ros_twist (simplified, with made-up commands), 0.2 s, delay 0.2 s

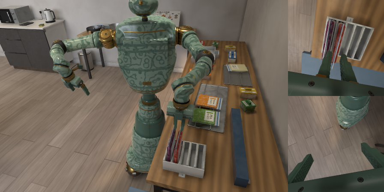R 294 -398 1094, -31 15 -94, 42 91 0, 110. L 599 166 1082, 1 -3 -100, 25 97 -2, 20. Base. Camera 1271 78 1702, -83 -8 -55, -6 100 -6

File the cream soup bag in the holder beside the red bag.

right_twist: {linear: {x: 0.000, y: 0.000, z: 0.000}, angular: {x: 0.00, y: 0.00, z: 0.00}}
right_gripper: {position: 0.110}
left_twist: {linear: {x: 0.002, y: 0.001, z: -0.002}, angular: {x: 0.00, y: 0.00, z: 0.00}}
left_gripper: {position: 0.020}
cmd_vel: {linear: {x: 0.000, y: 0.000}, angular: {z: 0.00}}
